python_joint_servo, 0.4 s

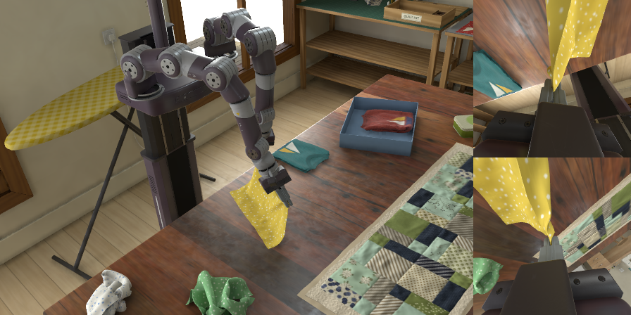R joints -15 79 7 77 0 -11 -134, 573 -50 166, 44 12 -89, 43 84 33, 3. L joints -17 67 18 103 0 8 -18, 298 115 162, -25 8 -96, -57 -81 8, 5. Torso joints 987. Base. Camera 1366 -1011 1214, -60 57 -56, 72 69 -9
right.servo_j([-0.265, 1.381, 0.126, 1.350, -0.006, -0.196, -2.335])
right.gripper.move(0.003)
left.servo_j([-0.305, 1.176, 0.307, 1.792, -0.003, 0.135, -0.317])
left.gripper.move(0.005)
torso.move(0.987)
base.move(0.000, 0.000, 0.000)

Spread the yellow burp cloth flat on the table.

right.servo_j([-0.266, 1.406, 0.095, 1.361, -0.007, -0.206, -2.333])
right.gripper.move(0.000)
left.servo_j([-0.304, 1.194, 0.289, 1.798, -0.004, 0.130, -0.317])
left.gripper.move(0.000)
torso.move(0.956)
